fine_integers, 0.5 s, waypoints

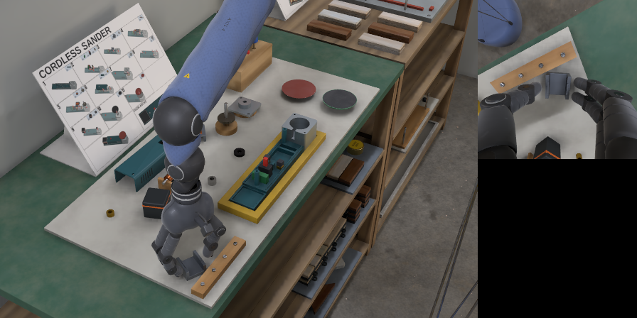R 741 180 50, 0 0 -100, 75 66 0, 57, tips 0 -41 177, 15 39 178, -15 39 178. Base. Camera 438 1167 1158, 15 -76 -63, -98 -19 0
74098,17985,5002,12872,28629,7,5713,0,-4068,17671,1517,3914,17798,-1517,3878,17794,0,0,0

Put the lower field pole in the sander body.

74096,17993,4159,12872,28624,26,5709,0,-4078,17668,1517,3920,17791,-1517,3909,17799,-1,-5,1
